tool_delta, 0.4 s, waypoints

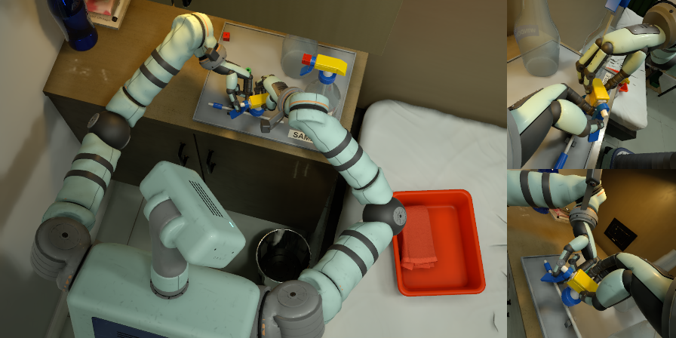R 27 1271 616, -28 96 5, -26 -13 96, 18, tips 12 27 103, 19 58 105, 4 58 103. L -21 1290 610, 10 51 -86, -84 -42 -35, 0, tips 13 -31 104, 14 -46 105, 6 -37 53. Base. Camera 2150, 0 94 34, 100 0 0

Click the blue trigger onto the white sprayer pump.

R500500500500500500485t503528487i498484495m500485494 L500500498500500500502t501503500i500497500m500501501 B500500500
